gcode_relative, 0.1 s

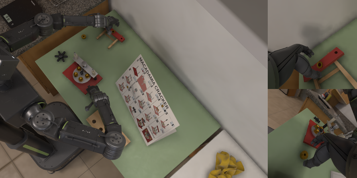R 345 -147 51, 1 0 -100, 20 98 1, 58, tips 12 4 105, 20 74 106, 5 74 105, -8 34 56, -18 33 50. L 721 107 64, 0 0 -100, -99 -11 0, 58, tips 12 -4 105, 20 -75 105, 6 -75 106, -8 -34 55, -18 -33 50. Base. Camera 155 -612 1550, 25 21 -94, 74 -67 4

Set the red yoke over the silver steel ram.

T2 G91 G1 X0.0 Y0.0 Z0.0 A0.0 B0.0 C0.0 S58.1
